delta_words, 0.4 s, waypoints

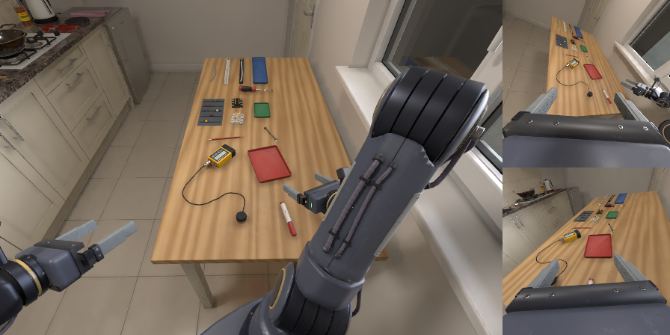R 154 557 461, -45 38 81, 89 10 45, 106. L -277 422 236, 39 40 83, 89 -38 -24, 110. Camera 749, 0 73 68, 100 0 0

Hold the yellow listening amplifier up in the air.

R left 37 down 41 away 118 tipnear 15 cw 5 tipright 1 close 3 L right 0
